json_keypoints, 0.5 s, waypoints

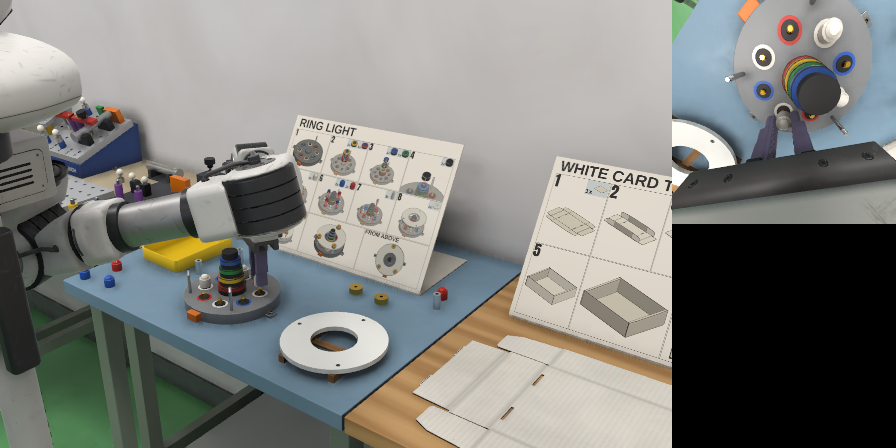R 636 -48 58, 0 0 -100, 47 88 0, 20. Base. Camera -219 -927 668, 72 58 -38, 62 -78 -2
{"arm": {"points": [636.0, -48.0, 178.1, 626.6, -65.0, 58.0, 645.1, -30.0, 58.1]}, "base": [0.0, 0.0, 0.000]}

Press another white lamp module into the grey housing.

{"arm": {"points": [635.1, -48.1, 165.5, 630.2, -56.5, 45.4, 639.5, -38.8, 45.5]}}
